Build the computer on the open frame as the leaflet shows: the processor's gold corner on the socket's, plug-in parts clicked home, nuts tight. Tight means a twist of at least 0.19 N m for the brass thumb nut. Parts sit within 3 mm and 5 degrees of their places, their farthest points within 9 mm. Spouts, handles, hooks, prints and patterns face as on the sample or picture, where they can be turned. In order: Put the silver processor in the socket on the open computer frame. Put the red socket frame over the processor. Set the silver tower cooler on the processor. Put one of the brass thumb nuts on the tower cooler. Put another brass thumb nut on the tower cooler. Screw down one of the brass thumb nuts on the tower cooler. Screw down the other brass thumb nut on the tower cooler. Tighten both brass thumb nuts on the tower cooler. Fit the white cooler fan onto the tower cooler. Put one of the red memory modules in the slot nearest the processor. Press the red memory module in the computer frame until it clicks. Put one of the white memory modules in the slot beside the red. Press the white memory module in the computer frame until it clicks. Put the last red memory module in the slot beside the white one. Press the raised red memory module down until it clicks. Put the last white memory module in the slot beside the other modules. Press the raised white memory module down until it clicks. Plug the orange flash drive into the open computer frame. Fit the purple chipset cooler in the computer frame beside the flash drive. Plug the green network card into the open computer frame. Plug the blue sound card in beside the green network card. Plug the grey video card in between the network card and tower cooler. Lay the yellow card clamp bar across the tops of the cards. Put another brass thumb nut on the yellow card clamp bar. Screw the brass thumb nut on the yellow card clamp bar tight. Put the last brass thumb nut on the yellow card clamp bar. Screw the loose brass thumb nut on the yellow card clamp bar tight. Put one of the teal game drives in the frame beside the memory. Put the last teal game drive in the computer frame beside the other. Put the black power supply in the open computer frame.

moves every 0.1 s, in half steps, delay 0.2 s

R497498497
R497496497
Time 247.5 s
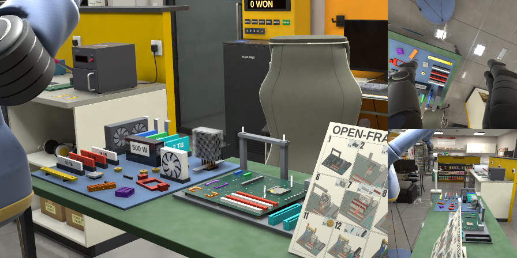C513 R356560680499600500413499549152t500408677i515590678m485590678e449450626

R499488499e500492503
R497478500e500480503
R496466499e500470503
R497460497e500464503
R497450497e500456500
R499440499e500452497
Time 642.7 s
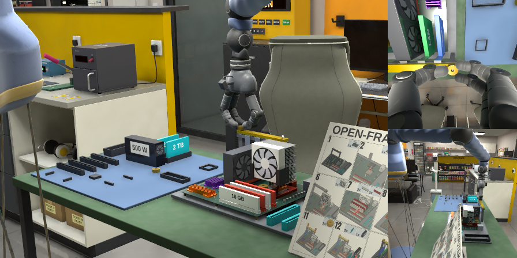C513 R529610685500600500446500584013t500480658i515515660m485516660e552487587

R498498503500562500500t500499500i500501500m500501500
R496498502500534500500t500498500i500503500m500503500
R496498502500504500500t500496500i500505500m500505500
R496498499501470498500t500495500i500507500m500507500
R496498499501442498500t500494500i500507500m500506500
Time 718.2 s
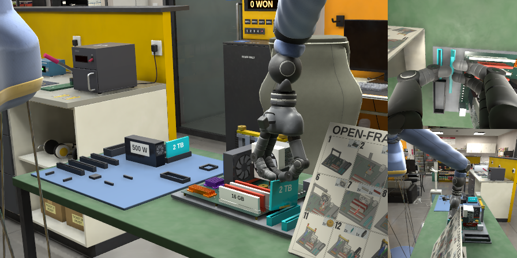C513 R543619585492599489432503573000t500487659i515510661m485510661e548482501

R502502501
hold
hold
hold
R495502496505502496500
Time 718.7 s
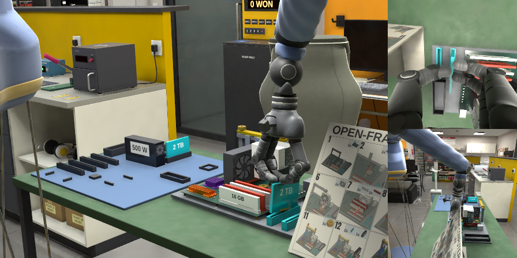C513 R544620585492599489432503573000t500487659i515510661m485510661e549482502

R493506492512502494500
R491510488514502491500
R488510489514502488500
R490512493510500490500e486506472
R492512497e494508488
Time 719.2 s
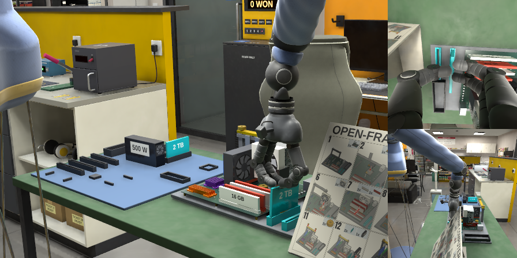C513 R543623584498600497433501574000t500487659i515510661m485510661e545482494

R496512499501500498500
R497510498
R498506499
R497504498t500505497i500496498m500497499
Rt500502499i500499499m500499500
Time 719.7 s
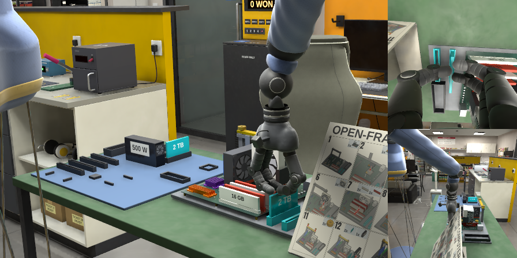C513 R542626584501600499433501574000t500487659i515510661m485510661e545483493

Rt500499500i500501500m500501500
Rt500498500i500502500m500502500
Rt500496500i500504500m500504500
Rt500495500i500505500m500505500
Ri500506500m500505500
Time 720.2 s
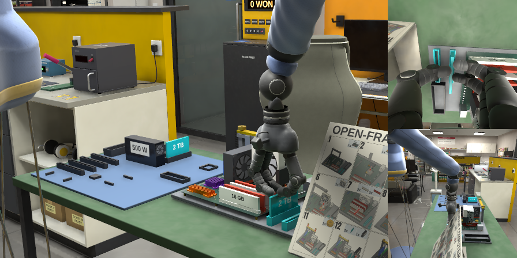C513 R542627584501600499433501574003t500485659i515511661m485511660e545483493

Ri500504500
hold
hold
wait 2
R488476513
R475454531
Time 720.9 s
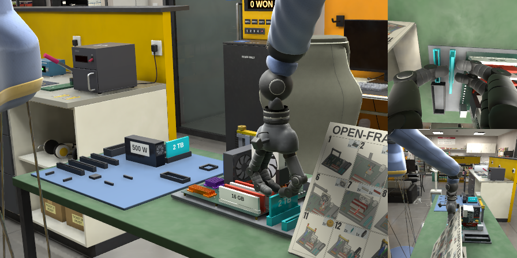C513 R542627584501600499433501574012t500482659i515517661m485516661e545483493

R457448555
R442454572t500499500m500501500
R434462583502500501500
R433468587
R433474587502498501500
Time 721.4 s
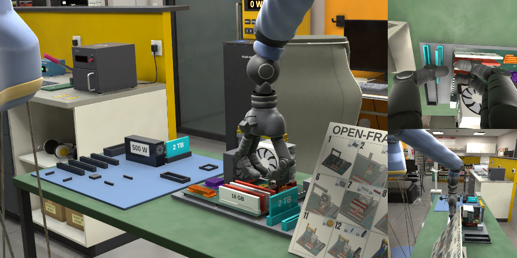C513 R533617596501600499433501574013t500481659i515517661m485517661e550482505

R433474587e528492607
R432476589
R435478591502498501500
R435484591
R441488593
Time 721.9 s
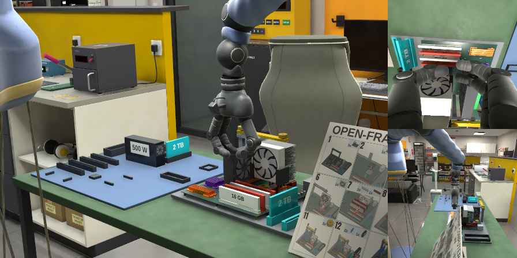C513 R516611620500600500432500574013t500481659i515517661m485517661e557480535

R448496598500498503500e504490620
R454502603503498502500
R457502605
R459504604
R459502606503498502500e481500607
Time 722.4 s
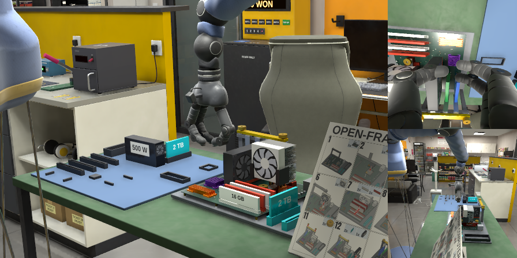C513 R504610644499600501431499573013t500481659i515517661m485517661e557478561

R459504604
R459502604
R458504601
R459502604503498500500e466504597
R460502605504498501500
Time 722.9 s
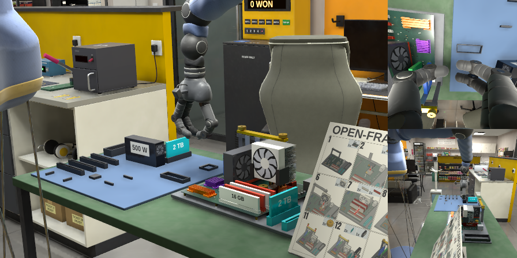C513 R492612675498600502431497572013t500481659i515517661m485517661e549480597

R459502606
R459506606
R459510604e449514589
R461514600e450516582
R464520593503500500500e450520575
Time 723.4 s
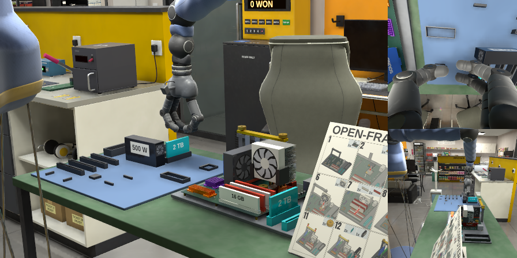C513 R484614700497600503430496571013t500481659i515517661m485517661e540481617

R468528581e454528563
R478528561e463524547
R485534534503500500500e474526533
R492522511
R496504502
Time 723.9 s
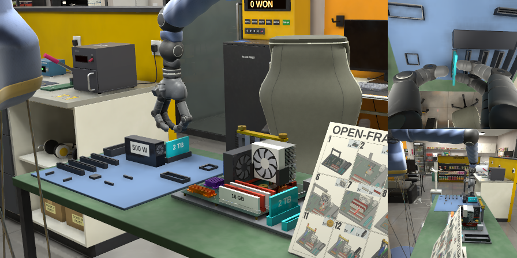C513 R476620723497600503430495571013t500481659i515517661m485517661e527486637

hold
hold
R498508499
R498520499502500501500
R498522499
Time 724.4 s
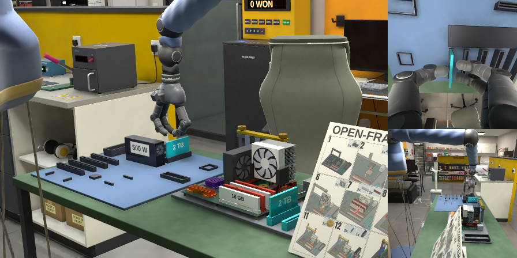C513 R475623725497600504430495571013t500481659i515517661m485517661e526488639

R500516497
R498508499
R497504498
hold
hold
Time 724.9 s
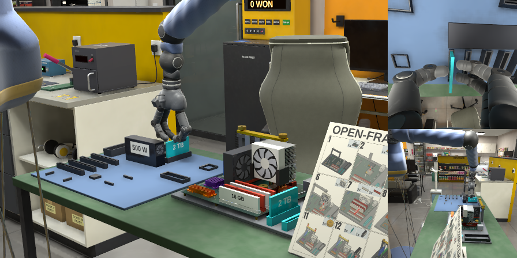C513 R475628725496600505430494571013t500481659i515517661m485517661e526491638

Rt500505500i500495500m500495500
Ri500494500m500494500
Rt500505500
Rt500504500i500494499m500494499
Rt500504500i500495499m500494499
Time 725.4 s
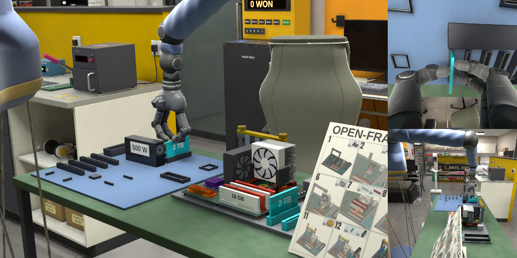C513 R475628725496600505430494571004t500486659i515512661m485512661e526491638

Rt500499500i500499500m500499500
R498498499t500501498i500499499m500499499
Rt500502497
Rt500504498i500498499m500498499
R498492499
R498486499t500503499
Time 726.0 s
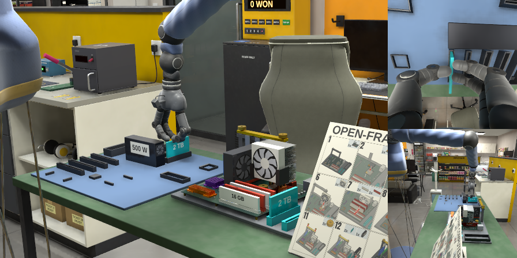C513 R475628725496600505430494571000t500487658i515510660m485510660e526491638

R496478499t500503498i500497499m500497499
R496470499t500504498i500496499
R496462499
R497460498t500505497i500496498m500496498e500478503
R498472499e498484506
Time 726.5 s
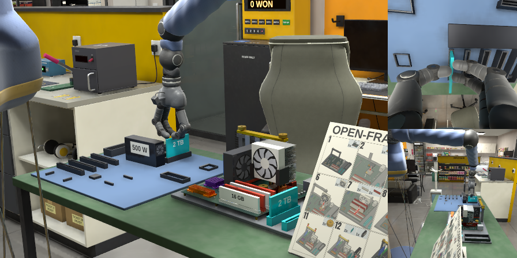C513 R475625725496600505430494571000t500487659i515509660m485509660e527489638

Rt500507496i500495497m500495497e499494502
hold
hold
hold
R497496498
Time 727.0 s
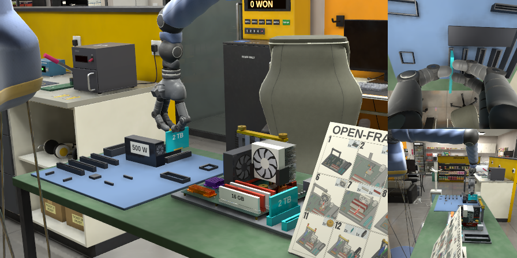C513 R475619725496600505430494571000t500487659i515509660m485509660e527485637

R497480498500498500500
R498452496500494500500
R499422492501486498500
R497404483501476498500
R501394468500466497500e520436473
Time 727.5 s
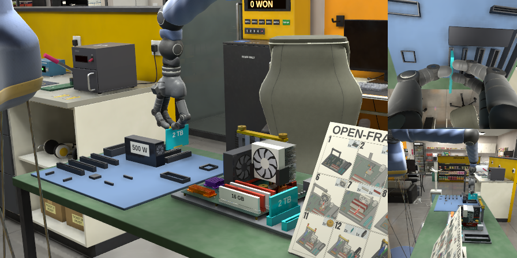C513 R475614725496600505428493569000t500487659i515509660m485509660e529481635

R504396451498462499500e527432460
R505414429498460499500e532444446
R508442409500458500500e542464429
R509472393500456500500e542480422
R512490389500454500500
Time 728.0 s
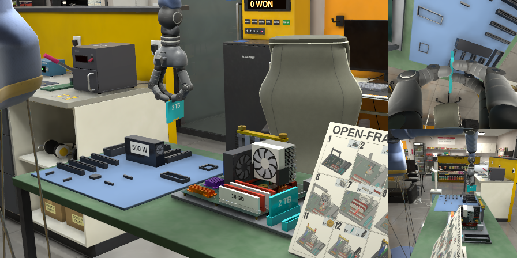C513 R476591715496600505412494546000t500487659i515509660m485509660e535467626

R510512386500452500500
R510516388500450500500
R510520388500450500500e536508417
R513520388501448498500
R513520391503448500500
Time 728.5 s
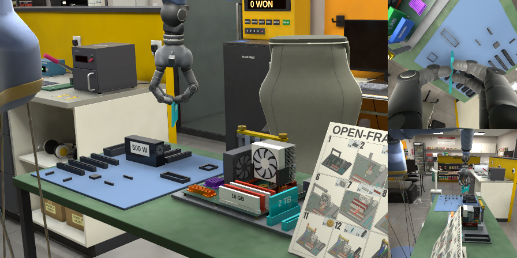C513 R479591683494600504400494501000t500487659i515509660m485509660e548466600

R516524387500446500500
R519520390499446502500
R519520390502446501500e521516394
R519520390502446501500
R519520390502444501500
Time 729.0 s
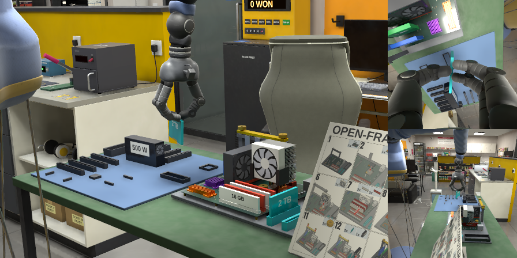C513 R484596657493600503409495458000t500487659i515509660m485509660e554469580

R519520393500446503500
R521522391499446502500
R524518393500444500500
R529518393502444501500
R534514393500446503500
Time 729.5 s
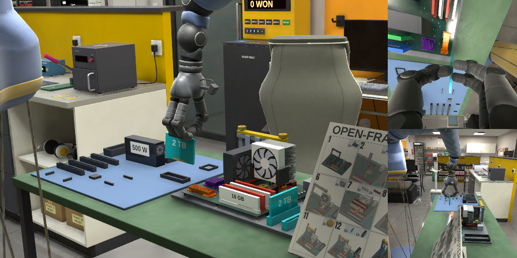C513 R490603626490600500445495417000t500487659i515509660m485509660e557476544

R543512395500446503500
R553504405502448501500
R565498411500448500500
R577490422499448502500
R587482440499450502500
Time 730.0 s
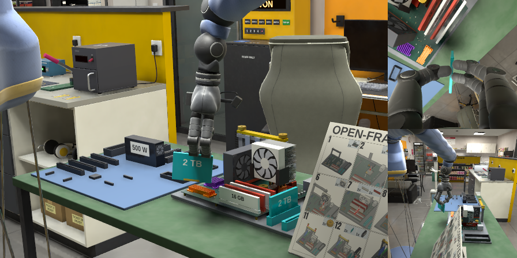C513 R502606599489599497490496401000t500487659i515509660m485509660e551482508

R596472461499452502500
R603464479497452500500
R606462494498454499500
R606464504498458499500
R607482507498460499500
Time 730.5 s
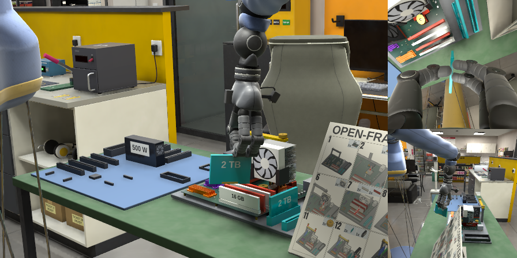C513 R527601586490599492534496406000t500487659i515509660m485509660e545483493

R604508510498460499500
R588538508500466500500
R560562507500472500500
R534570505500482497500
R512562504
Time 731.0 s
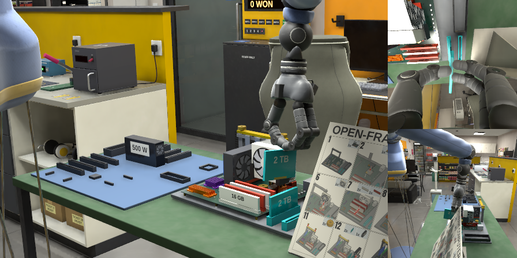C513 R551602587491599488561496421000t500487659i515509660m485509660e547482497

R500540503
R496516502501498498500
hold
R497496500501500498500
hold
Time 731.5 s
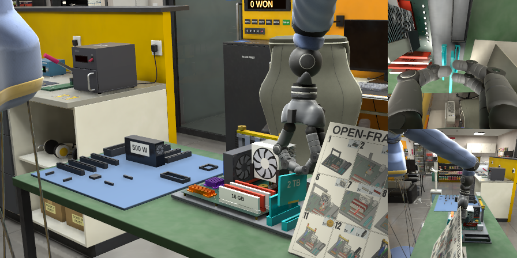C513 R556615588493599487568495427000t500487659i515509660m485509660e549481504

R503502492502500501500
R513510479502500504500
R515514473504500505500
R510514480
R504510491
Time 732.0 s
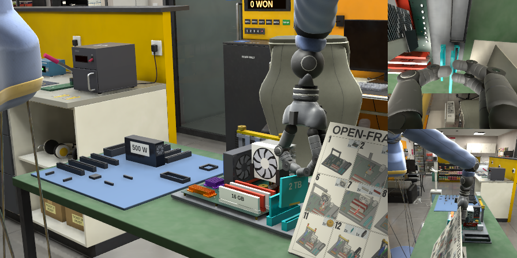C513 R557617586492599488568497427000t500487659i515509660m485509660e549481502

R501510496
R500508500t500508495i500495498m500495498
R500506503
R500502503
R500500503
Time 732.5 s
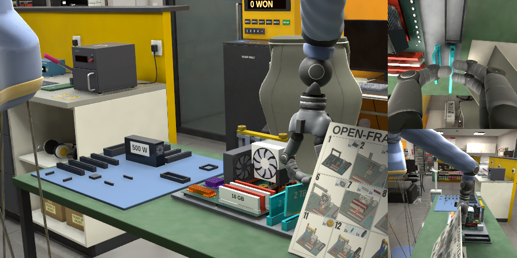C513 R559621584491599489568498427000t500487659i515509660m485509660e549481501

R499500502
hold
hold
hold
hold
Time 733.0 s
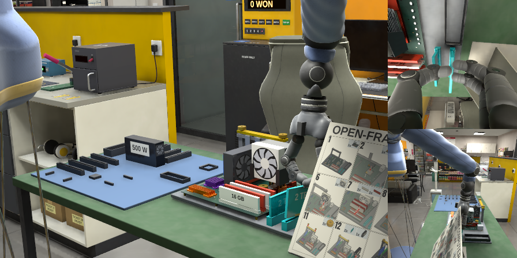C513 R560622584491599489568498427000t500487659i515509661m485509661e549482503

R495498496505500496500
R494502495508502493500
R490504490512502491500e482506460
R489504492511500488500
R489508492510500490500
R492512494506500495500
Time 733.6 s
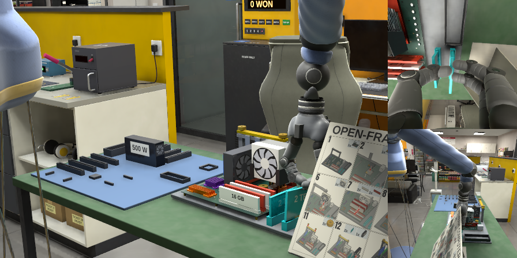C513 R559623584495600494567499426000t500487659i515509661m485509661e547482498

R494512498
R497508500
R498506499
R497504498t500506496i500496498m500496498
Rt500502499i500499500m500499500
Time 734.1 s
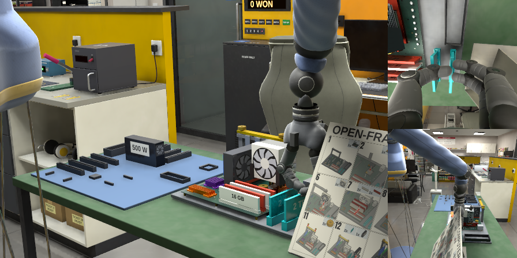C513 R558626583499600498568499426000t500487659i515509661m485509661e546482494

Rt500499500i500501500m500501500
Rt500498500i500502500m500502500
Rt500496500i500504500m500504500
Rt500495500i500505500m500505500
Rt500495500i500506500m500506500
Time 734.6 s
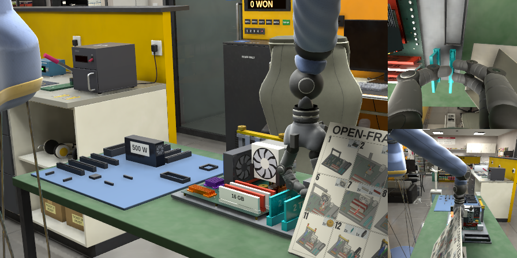C513 R558627583499600499568500426001t500487659i515510661m485510661e546482494

Rt500498500
Ri500502500
hold
Rm500500499
hold
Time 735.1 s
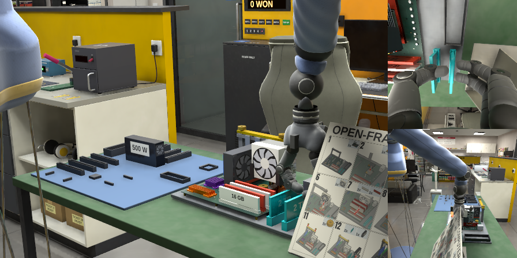C513 R558627583499600498567500426013t500481659i515517661m485517660e546482494

hold
R489472502
R475448507
R446440513
R421450514e494504491
R411462516e500504503
R415472517e504500511
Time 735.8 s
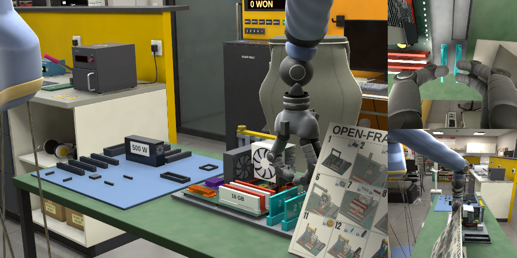C513 R548617585499600499567499426013t500481659i515517661m485517660e544482490

R426482513e504502511
R444486509
R468490503
hold
hold
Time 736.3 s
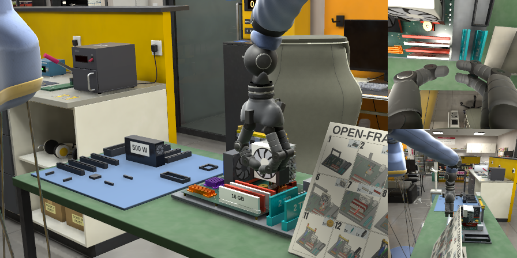C513 R533613588500600499567499426013t500481659i515517661m485517660e545482493

R498498499
hold
hold
hold
R497498500
hold
